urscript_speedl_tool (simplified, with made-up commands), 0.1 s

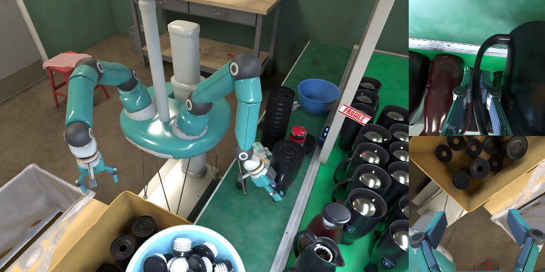R -368 771 576, -1 100 0, -92 -1 -40, 90. L 256 897 613, 59 77 -26, 40 1 92, 12. Camera 1011, -1 69 72, 100 2 0

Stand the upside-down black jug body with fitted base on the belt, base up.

right: speedl(in_tool([0.000, 0.000, 0.000, 0.00, 0.00, 0.00]), a=5)
right: rq_move(15)
left: speedl(in_tool([-0.036, -0.003, 0.030, 0.12, 0.01, 0.12]), a=5)
left: rq_move(255)
